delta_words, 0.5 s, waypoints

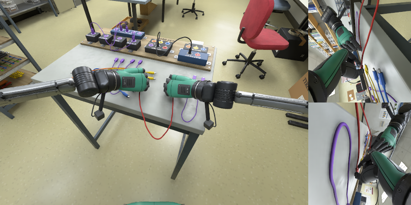R 74 388 403, -6 56 83, -100 -5 -4, 6, tips 16 31 124, 16 61 125, 6 44 74, -10 40 66, -21 39 59. L -45 361 404, 16 55 82, -98 3 18, 0, tips 14 -36 125, 16 -58 126, 7 -45 63, -10 -43 56, -22 -42 51. Base. Head 0 40. Camera 401, 0 77 64, 100 0 0

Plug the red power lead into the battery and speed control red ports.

R down 7 tipaway 0 open 6t500496501i500505501m500500501r500500501l500500501 L right 0 close 1t501490497i501509498m500501500r500500499l501501501 B500500500 E501500
